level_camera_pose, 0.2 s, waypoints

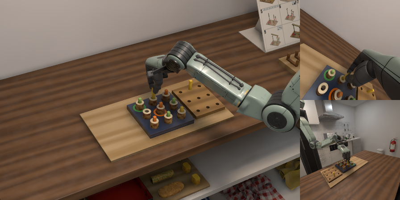R 47 1069 1393, -3 100 7, -40 -8 91, 0, tips 19 46 149, 22 70 151, 8 53 80, -14 51 71. Camera 1174, 2 63 78, 100 -3 0
R512767598497600507460492591000t500500500i500500500m500500500r500500500

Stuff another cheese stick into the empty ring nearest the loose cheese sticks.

R512772598497600507460492591000t501505499i501495499m500500501
